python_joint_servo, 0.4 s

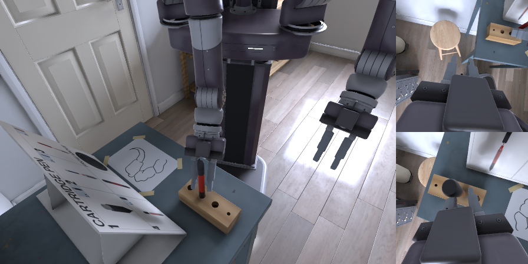R joints -31 44 47 81 33 -31 -8, 492 1 76, 62 5 -78, 8 -100 0, 30. L joints 32 16 57 101 -62 -36 9, 417 273 162, 58 -26 -78, -40 -92 1, 26. Torso joints 793. Base. Camera 831 119 584, -70 -25 -67, -29 96 -5
right.servo_j([-0.547, 0.762, 0.823, 1.406, 0.579, -0.543, -0.133])
right.gripper.move(0.030)
left.servo_j([0.552, 0.272, 1.003, 1.764, -1.084, -0.630, 0.153])
left.gripper.move(0.026)
torso.move(0.793)
base.move(0.000, 0.000, 0.000)

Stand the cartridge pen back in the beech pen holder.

right.servo_j([-0.563, 0.725, 0.849, 1.444, 0.574, -0.567, -0.109])
